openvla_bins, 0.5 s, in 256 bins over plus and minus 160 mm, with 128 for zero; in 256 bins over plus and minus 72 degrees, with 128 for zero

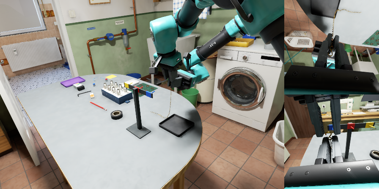R 125 -51 757, -77 25 -59, -63 -41 66, 7. L 115 -76 730, 24 74 63, -69 -33 64, 19. Camera 512, -9 -89 -45

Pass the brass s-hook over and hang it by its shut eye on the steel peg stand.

128 128 128 128 128 128 15 125 120 120 128 128 128 66
